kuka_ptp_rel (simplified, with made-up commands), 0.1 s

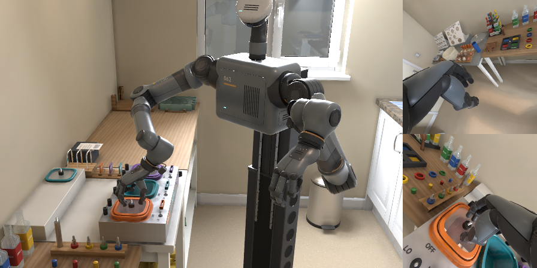R joints 39 55 -58 111 -158 87 -83, 504 -173 985, 4 -1 -100, 83 -55 4, 40, tips 17 16 124, 26 73 125, 6 73 125, -13 40 66. L joints 6 37 29 130 46 -107 7, 455 436 1239, 0 -1 -100, -100 -1 0, 36, tips 17 -20 124, 26 -73 124, 6 -73 124, -13 -40 67. Torso joints 843. Base. Camera 1254 956 1767, -65 -67 -36, -72 69 1

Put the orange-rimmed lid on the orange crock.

R: PTP_REL {A1 1.12, A2 1.23, A3 1.12, A4 1.82, A5 2.02, A6 1.60, A7 -0.50}
R: GRIP(37.5)
L: GRIP(36.5)
